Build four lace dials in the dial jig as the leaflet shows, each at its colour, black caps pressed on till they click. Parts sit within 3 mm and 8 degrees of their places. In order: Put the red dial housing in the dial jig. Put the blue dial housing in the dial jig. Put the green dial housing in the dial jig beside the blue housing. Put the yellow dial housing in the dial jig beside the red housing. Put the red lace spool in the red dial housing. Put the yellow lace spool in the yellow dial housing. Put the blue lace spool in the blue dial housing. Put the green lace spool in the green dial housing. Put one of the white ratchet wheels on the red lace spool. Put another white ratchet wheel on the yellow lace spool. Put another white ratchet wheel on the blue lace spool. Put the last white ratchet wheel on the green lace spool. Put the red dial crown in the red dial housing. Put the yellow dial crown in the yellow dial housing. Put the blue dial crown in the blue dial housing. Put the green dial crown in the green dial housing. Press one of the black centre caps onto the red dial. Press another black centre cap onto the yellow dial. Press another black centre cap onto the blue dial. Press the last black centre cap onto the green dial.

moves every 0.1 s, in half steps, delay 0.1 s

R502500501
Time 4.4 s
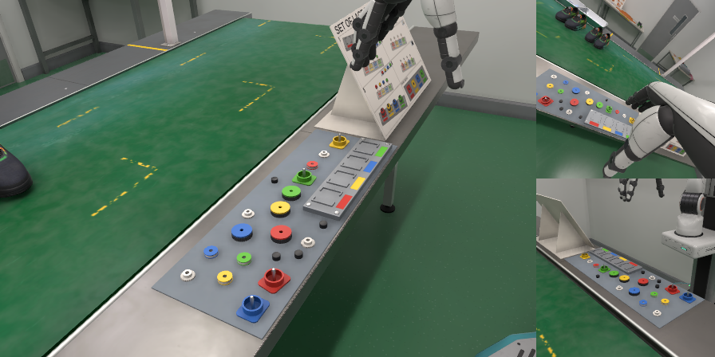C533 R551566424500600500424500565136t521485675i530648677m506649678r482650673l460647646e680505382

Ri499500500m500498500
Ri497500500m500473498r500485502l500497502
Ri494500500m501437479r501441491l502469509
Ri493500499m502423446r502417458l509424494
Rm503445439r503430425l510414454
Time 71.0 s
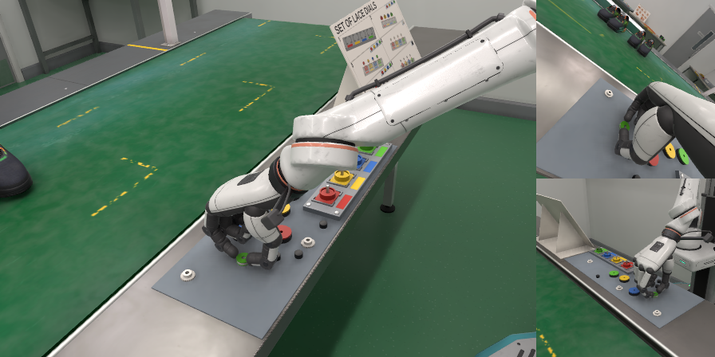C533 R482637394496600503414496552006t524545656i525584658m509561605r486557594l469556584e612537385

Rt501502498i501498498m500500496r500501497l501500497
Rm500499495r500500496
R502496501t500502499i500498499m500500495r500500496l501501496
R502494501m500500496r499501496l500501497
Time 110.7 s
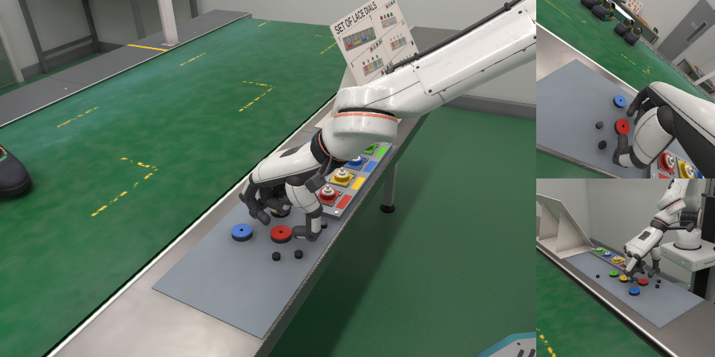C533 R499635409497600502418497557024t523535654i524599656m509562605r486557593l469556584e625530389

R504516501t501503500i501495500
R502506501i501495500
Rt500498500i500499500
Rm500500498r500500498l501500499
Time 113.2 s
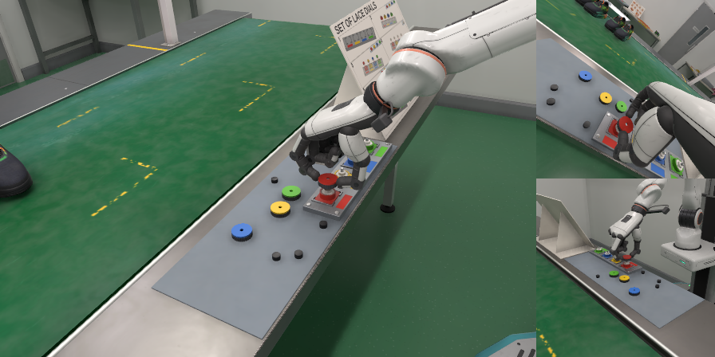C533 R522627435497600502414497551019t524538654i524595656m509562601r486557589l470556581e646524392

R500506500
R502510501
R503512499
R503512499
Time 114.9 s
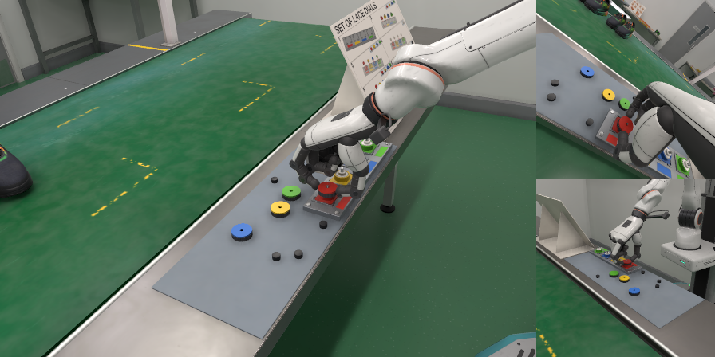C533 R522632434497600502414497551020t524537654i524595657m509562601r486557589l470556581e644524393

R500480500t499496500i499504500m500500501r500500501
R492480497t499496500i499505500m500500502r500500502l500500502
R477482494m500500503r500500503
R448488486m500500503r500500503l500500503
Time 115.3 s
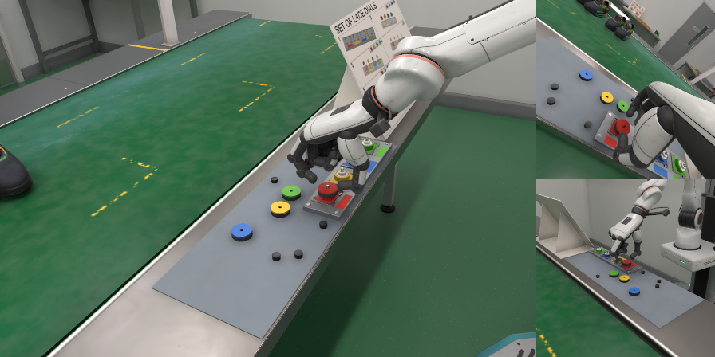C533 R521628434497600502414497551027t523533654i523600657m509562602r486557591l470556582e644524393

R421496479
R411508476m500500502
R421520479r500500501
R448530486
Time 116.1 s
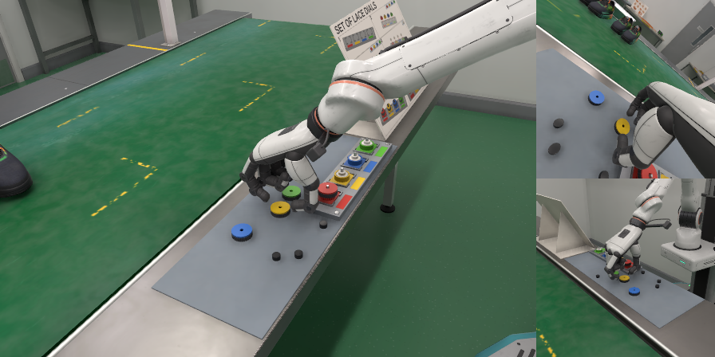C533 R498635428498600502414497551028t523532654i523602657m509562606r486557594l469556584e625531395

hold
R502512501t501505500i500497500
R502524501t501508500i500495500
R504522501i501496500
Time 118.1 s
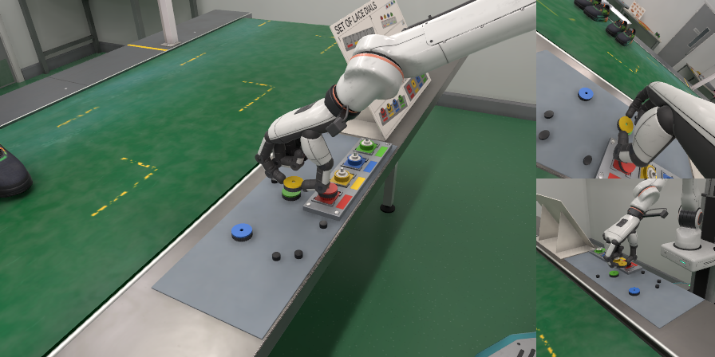C533 R510626435497600502414496551019t524538655i524595657m509562600r486557589l470556580e638526395

R580496551
R576502549
R569504545
R548506531
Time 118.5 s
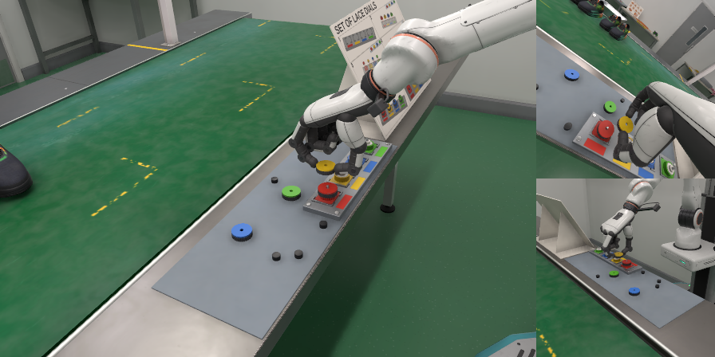C533 R526626446497600501414496551019t524538655i524595657m509562600r486557589l470556580e648524394

R528508516
R513508506501502498500
hold
hold
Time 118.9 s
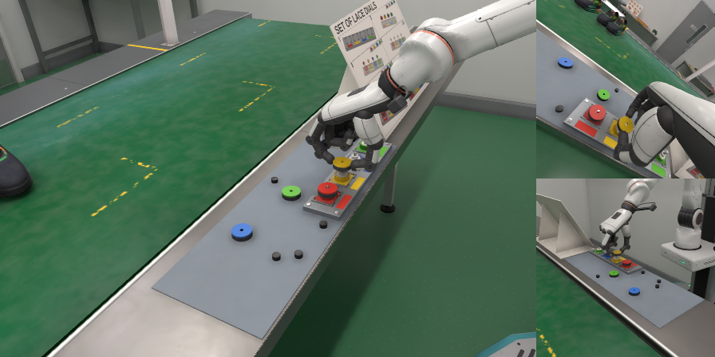C533 R531627450497600501414497552019t524538655i524595657m509562600r486557589l470556580e649524393

hold
R502502501
R502508501
R502512501
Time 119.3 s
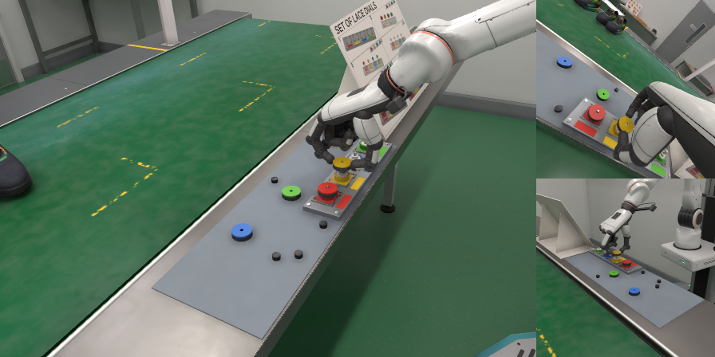C533 R531628450497600502414497552019t524538655i524595657m509562600r486557589l470556580e649524393

R502512501
R502510501
R502508501
R502508501
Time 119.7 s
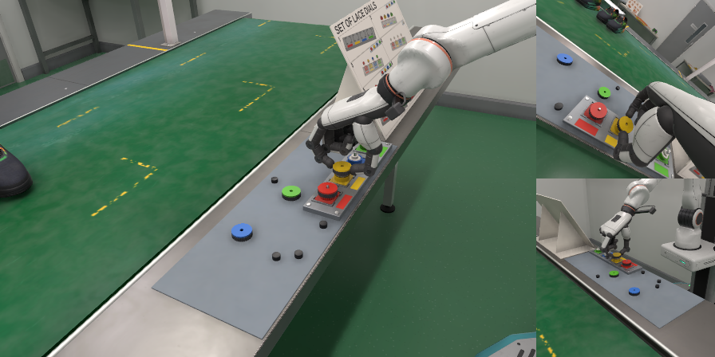C533 R531631450497600502414497552019t524538655i524595657m509562600r486557589l470556580e648524394

R503506499
R503506499
R502504501
hold
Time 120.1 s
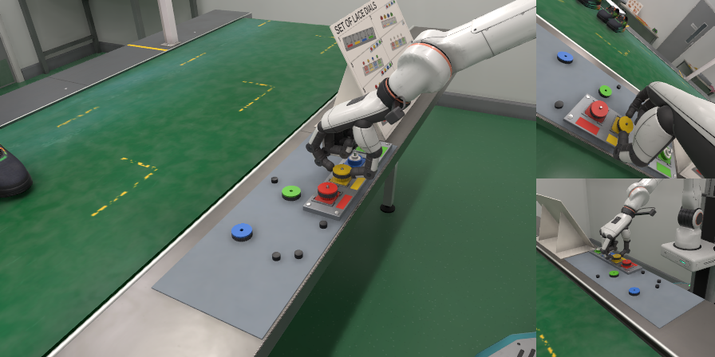C533 R531632450497600502414497552019t524538655i524595657m509562600r486557589l470556580e647524394

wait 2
Rt500501500
R503496499t500501500i500499500
R503494499t500499500i500501500
R502492501t500498500i500502500
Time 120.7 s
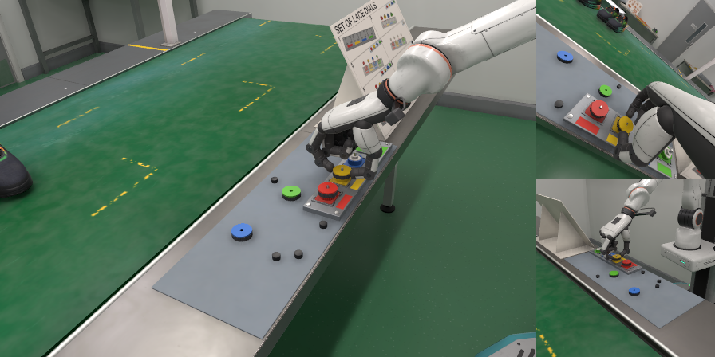C533 R531632450497600502414497552019t524538655i524595657m509562600r486557589l470556580e647524394

R502486501t500497500i500503500
R501480498t500496500i500504500
R492474493t499496500i499505500m500500503r500500502l500500502
R476474483m500500504r500500503
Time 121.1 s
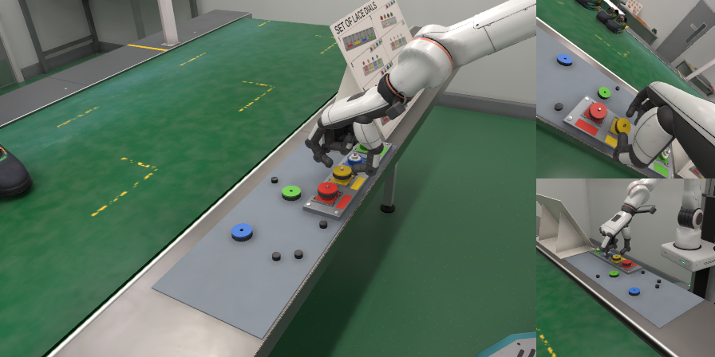C533 R531629450497600502414497552025t524534655i524599657m509562600r486557589l470556580e648524394

R452480462t500498500m500500504l500500503
R430488444m500500503r500500503
R415492435l501500502
R413496434
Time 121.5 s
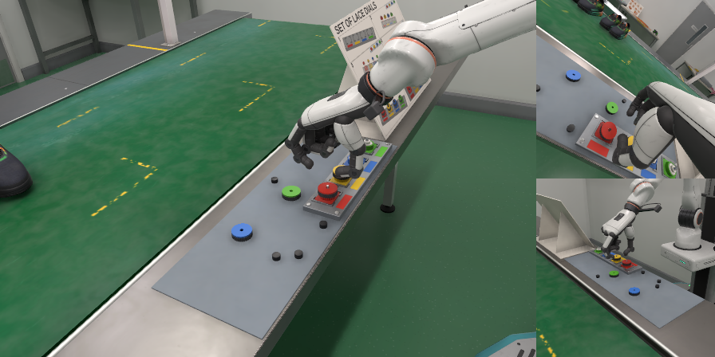C533 R516625439498600502415497552029t523532655i523602657m509561605r486557593l469556584e641525394

R413498434
R411498433
R411500433
R413504434
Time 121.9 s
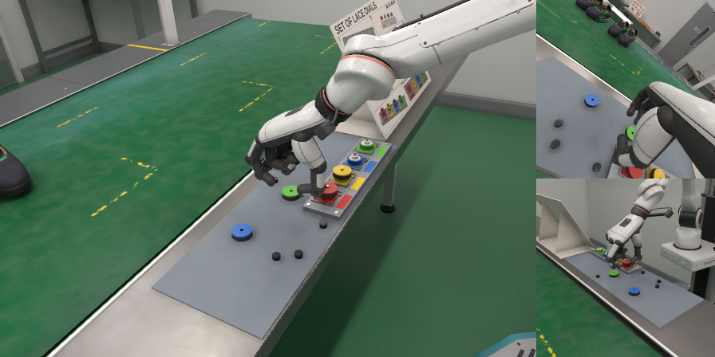C533 R497626424498600502415498552029t523531655i523602657m509561605r486557594l470556584e626530394

R422514439
R430526446
R455536465
R476538483
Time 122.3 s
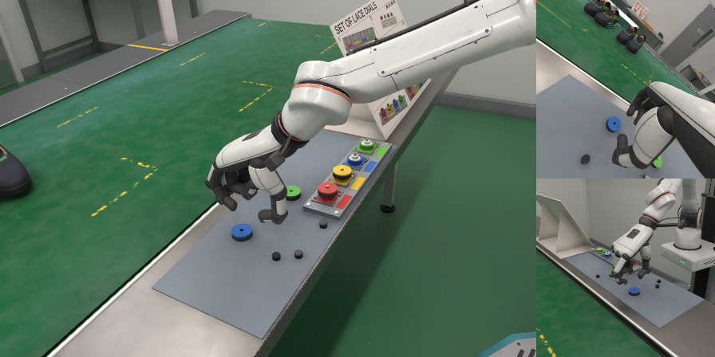C533 R482631412499600502415498552029t523531655i523602657m509561605r486557594l470556584e613537391

R493524496499498504500
hold
hold
hold
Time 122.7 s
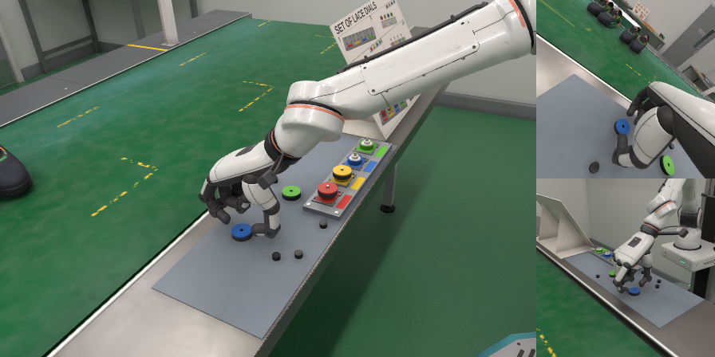C533 R480635412497600502414497551029t523531655i523602657m509561605r486557594l470556584e611538391

hold
hold
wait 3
R504512501t501508500i501495500
R502524501
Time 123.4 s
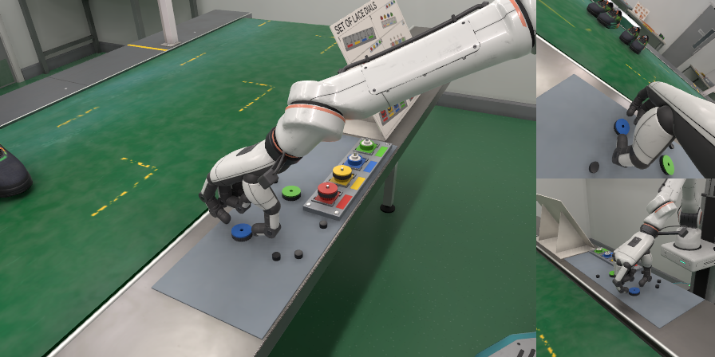C533 R480635412497600502414497551029t523532655i523602657m509561605r486557594l470556584e611538391

R502522501
R503508499t500503500i501494500
hold
Rt499497500i500499500
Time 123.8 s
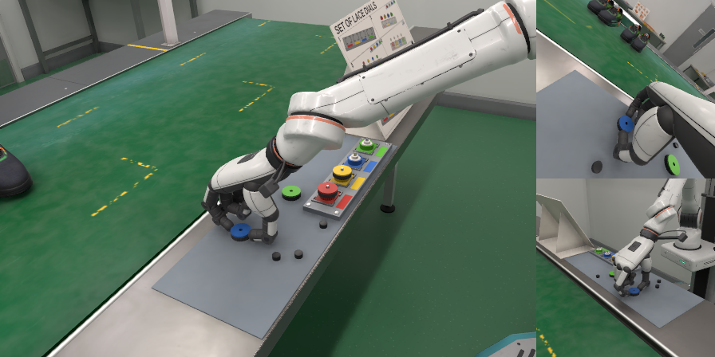C533 R480638412497600502414497551018t524539655i524595657m509561605r486557594l470556584e610539392

Rt500498499i500500499m500500498r500500498l500500498
Rm500500497r500500497l500500497
Rt501501500i500498500m500500496r500500496l500500497
hold
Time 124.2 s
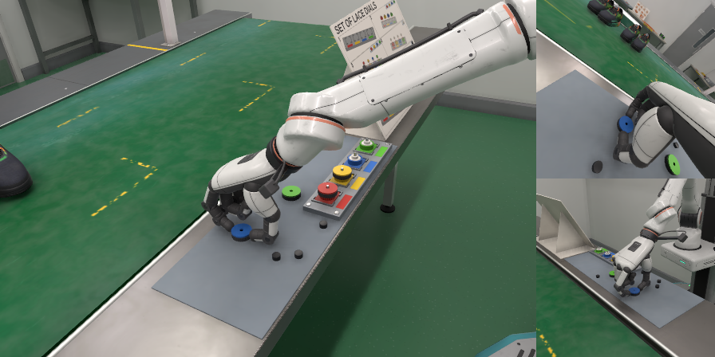C533 R480639412497600502414497551020t524537654i524595656m509562602r486557591l470556582e610539392

R502494501
R504486501
R507466504
R513448511t500502500m500500499r499501499l501501499
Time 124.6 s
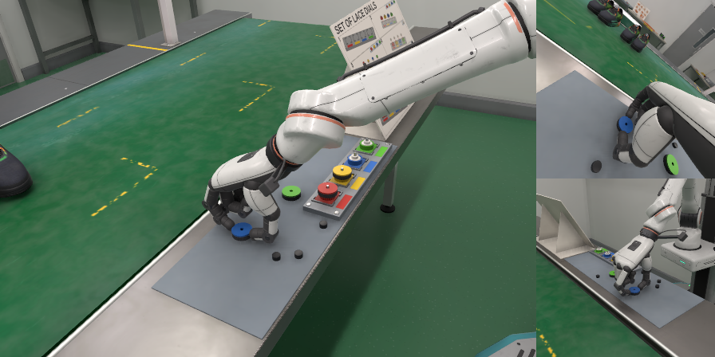C533 R481636412497600502414497551019t525537654i524594657m509562601r486557590l470556581e612538392

R533444528
R553452544
R570466560
R576482567
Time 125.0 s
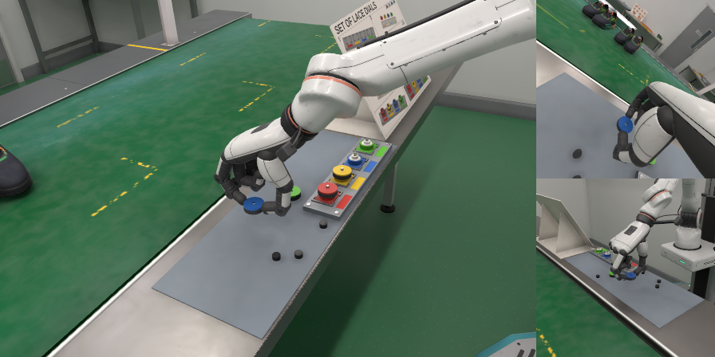C533 R488627419497600502414496551019t525538655i524594657m509562600r486558589l470557580e619534393

R580492570
R580496568
R578498567
R580498568
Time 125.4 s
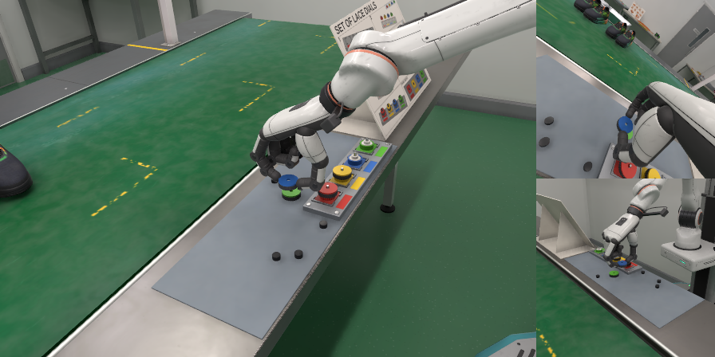C533 R505625434496600501414496551019t524538655i524594657m509562600r486558589l470557580e632528395

R578498567
R580498568
R580498570
R578498567
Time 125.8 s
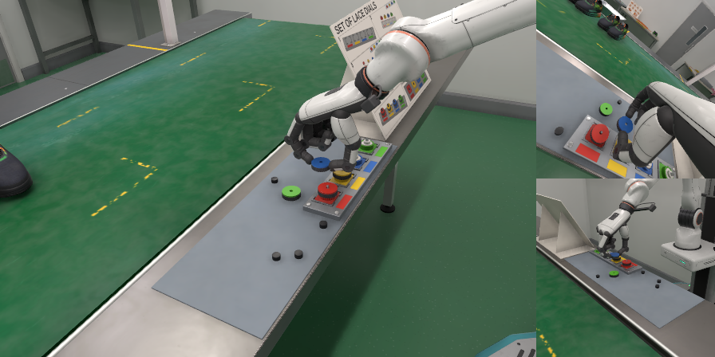C533 R522625449496600501414496551019t524538655i524594657m509562600r486558589l470557580e642525396

R576500567
R573502563
R554508546
R534510529
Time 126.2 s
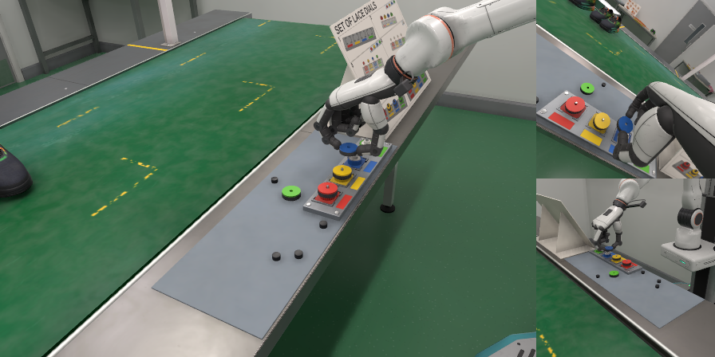C533 R538626464496600501414496551019t524538655i524594657m509562600r486558589l470557580e650524395

R515508512
R505502504503502499500
hold
hold
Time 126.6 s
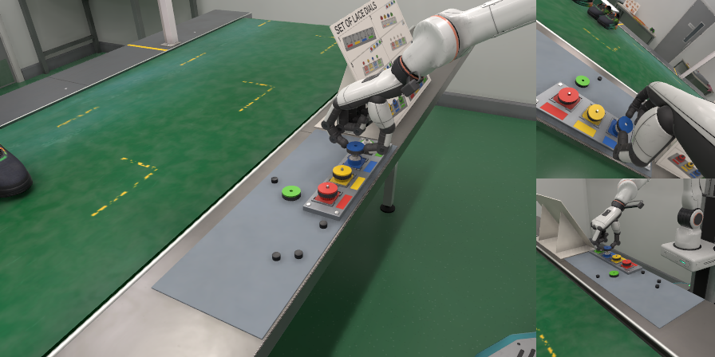C533 R540627465497600502414496552019t524538655i524594657m509562600r486558589l470557580e650524395

R501502503
R501508503
R502512501
R503512499
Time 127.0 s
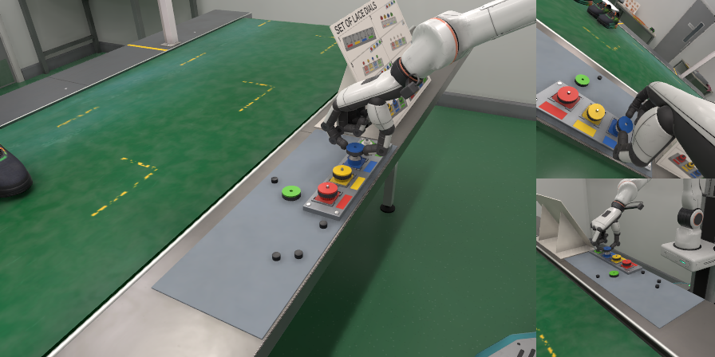C533 R540629466497600502414496552019t524538655i524594657m509562600r486558589l470557580e650524396

R502510501
R502508501
R502508501
R503508499
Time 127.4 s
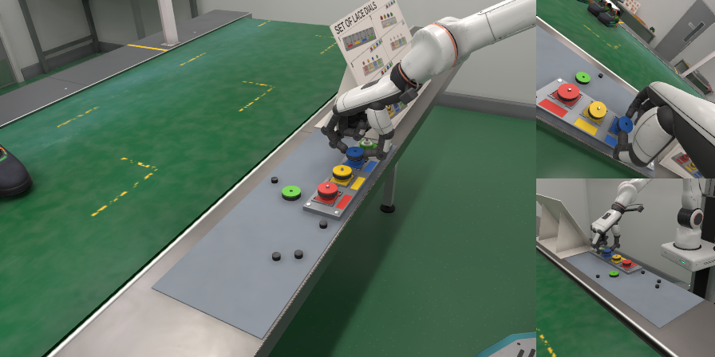C533 R540631466497600502414496552019t524538655i524594657m509562600r486558589l470557580e649524396

R503506499
R503504499
hold
R500500500
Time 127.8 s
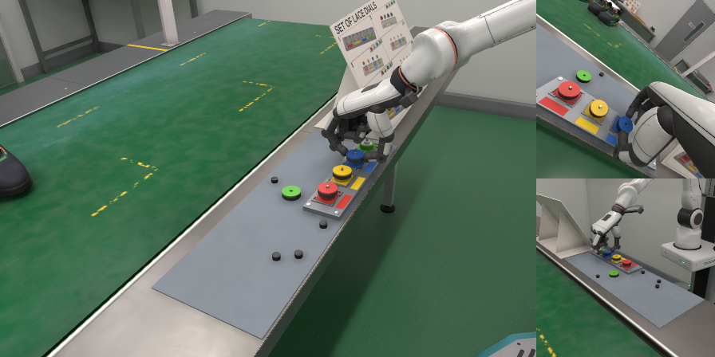C533 R540633466497600502414496552019t524538655i524594657m509562600r486558589l470557580e648524397

hold
hold
hold
hold
hold
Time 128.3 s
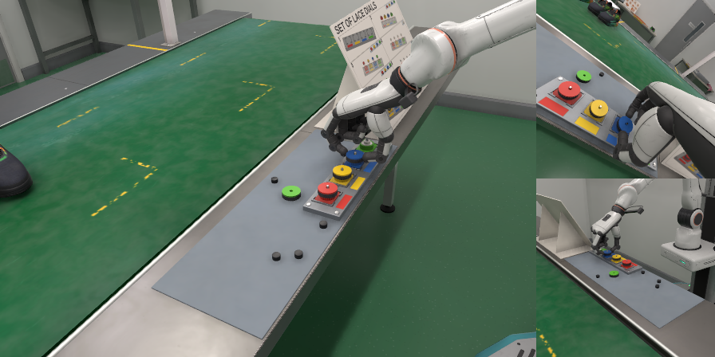C533 R540633466497600502414496552019t524538655i524594657m509562600r486558589l470557580e648524397

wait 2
Rt500501500
R503496499t500499500i500499500
R503494499i500501500
R502490501t500498500i500502500
R500486500t500498500i500503500
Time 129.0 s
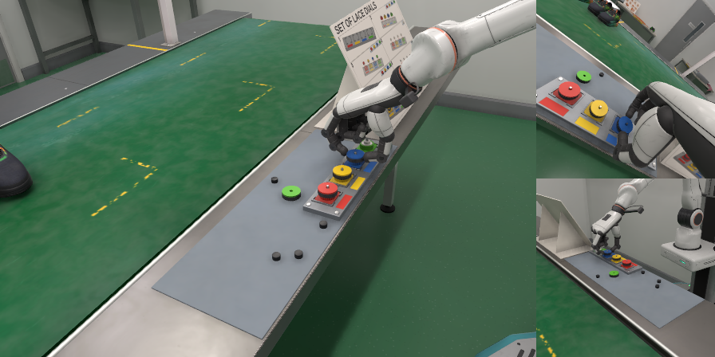C533 R540632466497600502414496552021t524536655i524595657m509562600r486558589l470557580e649524397

R500478500500498500500t500497500i500504500
R494470494500490500500t499496500i499505500m500500503r500499502l500499502
R485466488500482500500m500500504r500500503
R473472480500472500500m500500504r500500503l500500502
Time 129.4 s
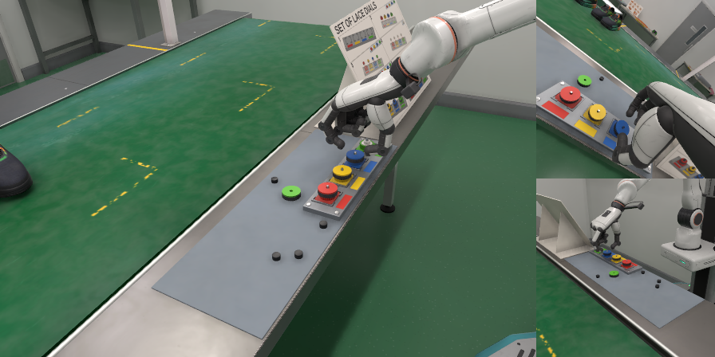C533 R538626465497600502411496546027t524533655i523601657m509561602r486557591l469556582e650524396

R462480474498466499500r500500503l500500502
R457488472498462499500m499500502
R454492469497462501500i500500499
R454496469497462501500l501499501
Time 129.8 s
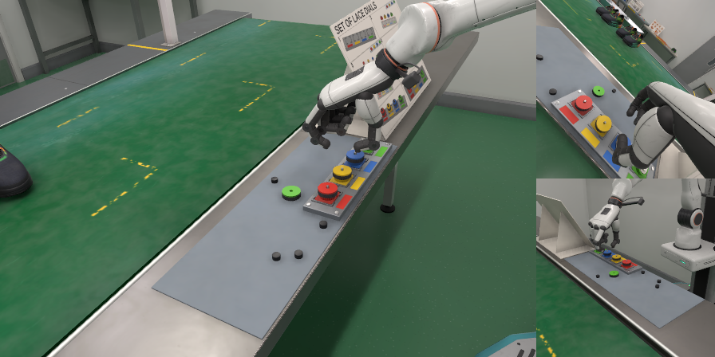C533 R529623458497600501402497520028t523532655i523601657m509561605r486557593l469556584e644525400

R454496469499462502500
R454498469499462502500
R454500467497460501500
R454504469497460501500
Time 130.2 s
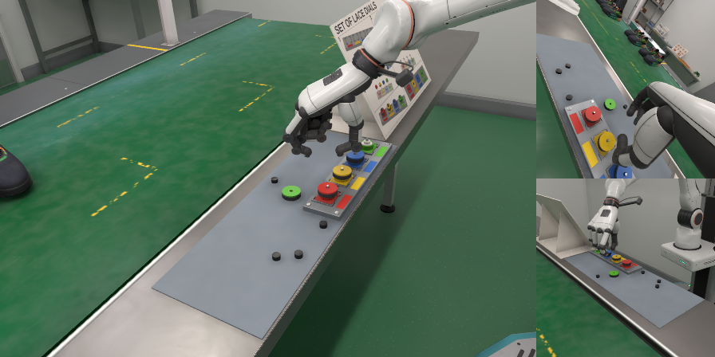C533 R519623451497600501401497490028t523532655i523601656m508561606r486557594l470555585e635528405

R455506470497462501500
R455512470497462501500
R455518470497462501500
R460526474497462501500
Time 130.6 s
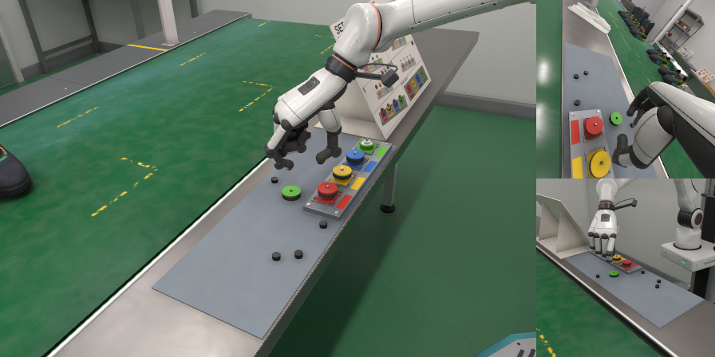C533 R510625445497600499406497465028t523532655i523601656m508561606r486557594l470555585e627532409

R469532479499464502500
R480540485499468502500
R489540490497476501500
R497524497497488501500
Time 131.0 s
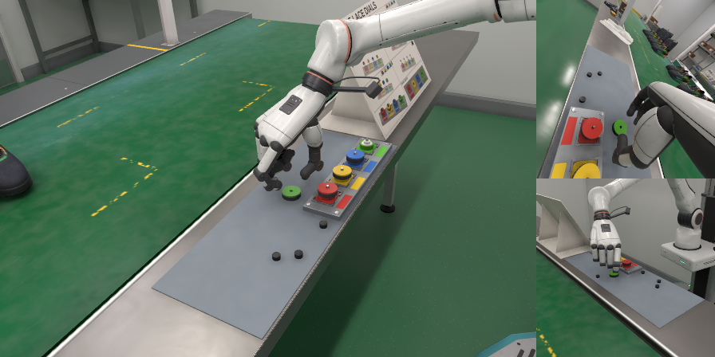C533 R503633441497600498419497441028t523532655i523601656m508561606r486557594l470555585e615541415

hold
hold
hold
hold
R504512501t501508500i501495501
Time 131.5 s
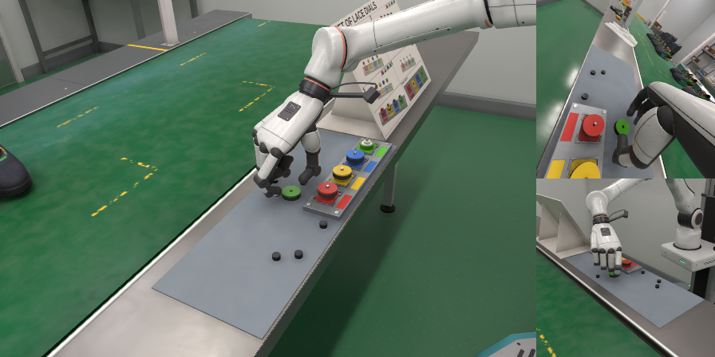C533 R503635441497600498420496440028t523532655i523601656m508561606r486557594l470555585e614542416

R504524501
R502522501i501495500
R502508501i500494500
R503502499t500497500i500499500
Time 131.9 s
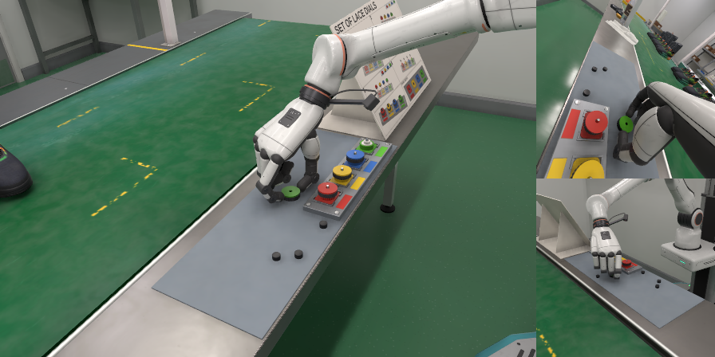C533 R503638441497600498420496440019t524539655i524596657m508561606r486557594l470555585e613543417

Rt500498499i500499499m500500498r500500498l500501498
Rm501500496r500500497l500501497
Rt500502500i500498500r500501496
Rt500501500i500498500m500500497l501500498
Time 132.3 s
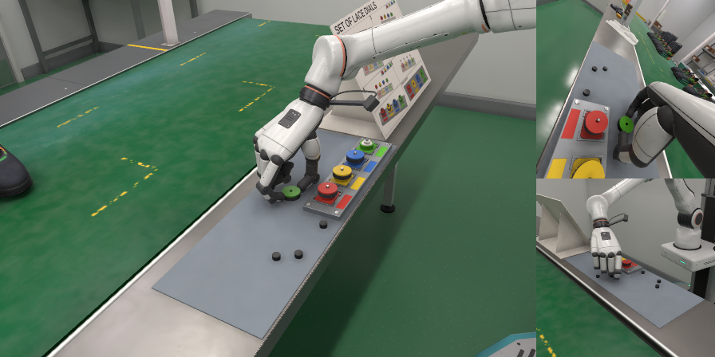C533 R503639441497600498420496440020t524537654i524595656m509561603r486557591l469556582e613543417

hold
R502494501
R504486501
R507466504500506500500
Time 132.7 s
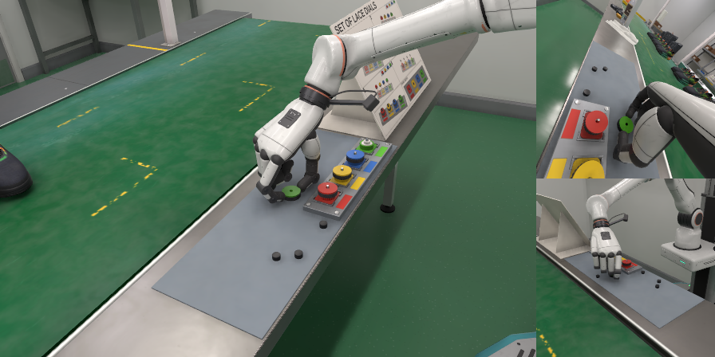C533 R503638441497600498420496440019t524537654i524594656m509561601r486558590l470556581e613542417

R515448512500512500500
R535444527500520500500
R555454544500526500500
R570468560500530500500
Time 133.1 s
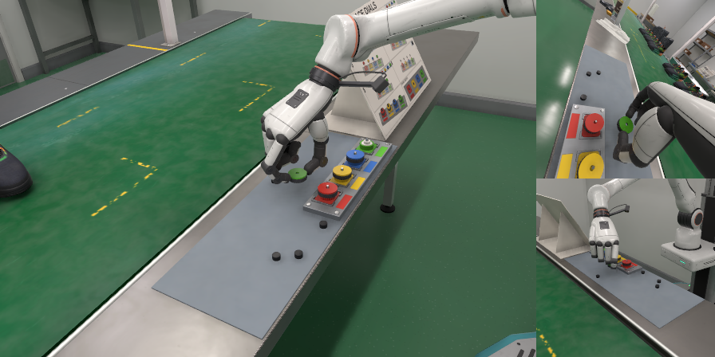C533 R508628445497600498414496450019t524537654i524594656m509561601r486558590l470556581e619538415

R579482565500532500500
R582492569501534498500
R584496569501534498500
R584500569501532498500
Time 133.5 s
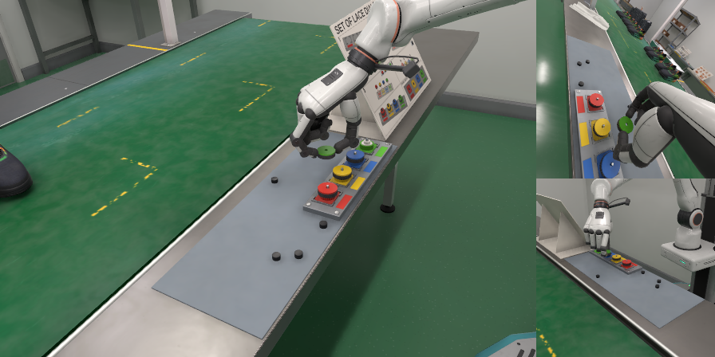C533 R525625460496600498404496472019t524537654i524594656m509561601r486558590l470556581e632531412

R583500571501532498500
R580500568501532498500
R575502564503530499500
R558508547503522499500
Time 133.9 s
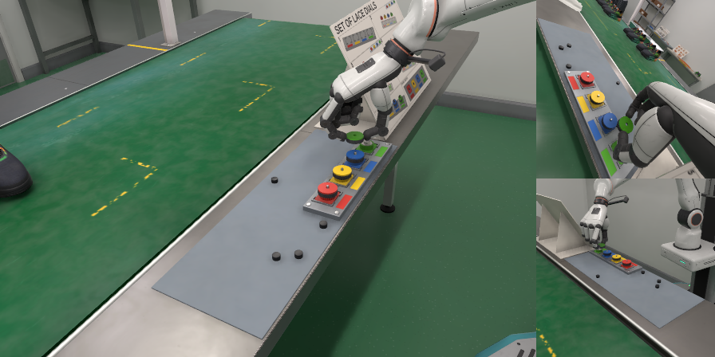C533 R544625477495600499400495500019t524537654i524594656m509561601r486558590l470556581e643527409

R535510527501512498500
R515508512
R505502504
R500498500503500499500
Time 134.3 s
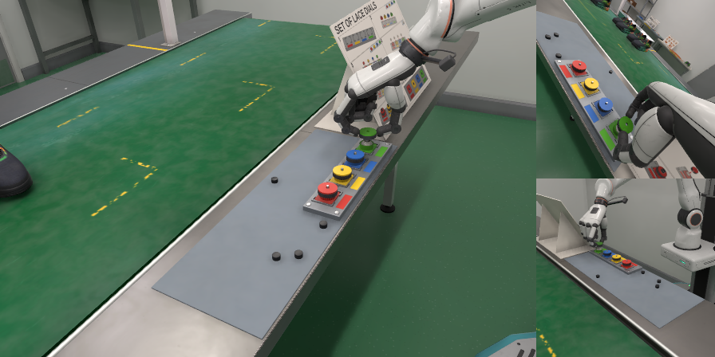C533 R549627481496600499400496505019t524537654i524594656m509561601r486558590l470556581e644527409

R501498498503500499500
hold
hold
R500502500
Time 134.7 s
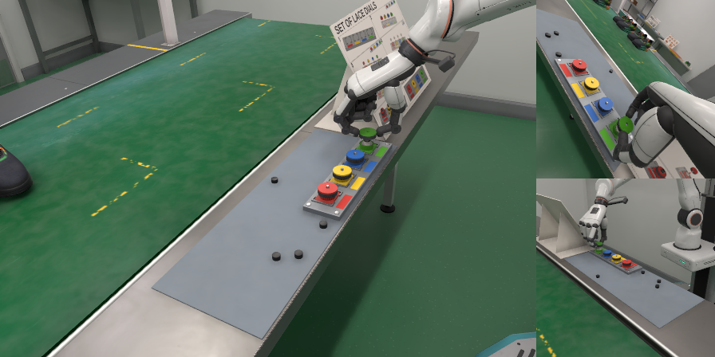C533 R549627481496600500400496505019t524537654i524594656m509561601r486558590l470556581e645527409

R499506502
R500512500
R503512499
R503510499
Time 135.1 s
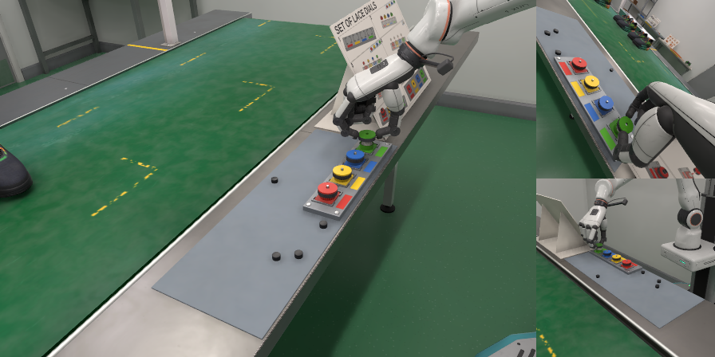C533 R549630481497600500400497505019t524537654i524594656m509561601r486558590l470556581e644527410

R500508500
R500508500
R503506499
R503504499
